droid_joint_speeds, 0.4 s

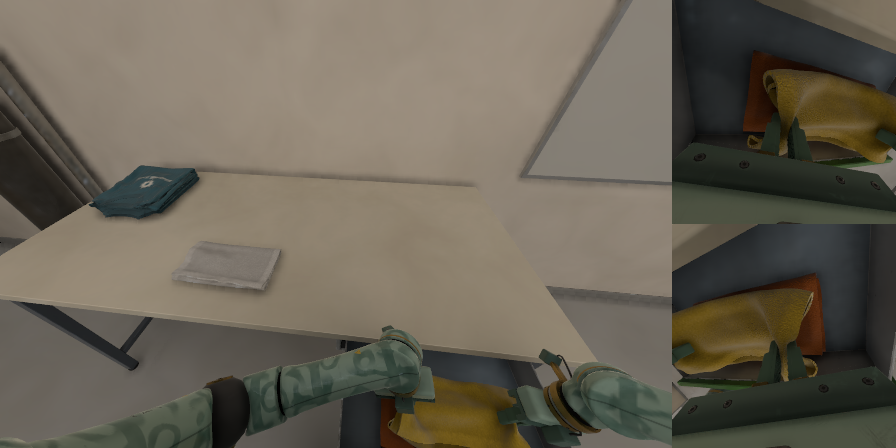R joints 45 79 -86 115 86 -50 51, 285 -338 785, 0 28 -96, -3 -96 -28, 10. L joints 31 -3 -69 88 60 -103 103, 296 -131 780, -2 -27 -96, -1 -96 27, 11. Torso joints 355. Base. Head 7 40. Camera 144 10 1401, 76 9 -64, 12 -99 0

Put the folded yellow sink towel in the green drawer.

[-0.04, -0.11, -0.12, -0.14, -0.17, 0.18, -0.02, 0.97, -0.05, 0.01, -0.07, -0.11, -0.15, 0.21, -0.12, 0.94, 0.000, 0.000, 0.000, 0.000, 0.00, 0.00]
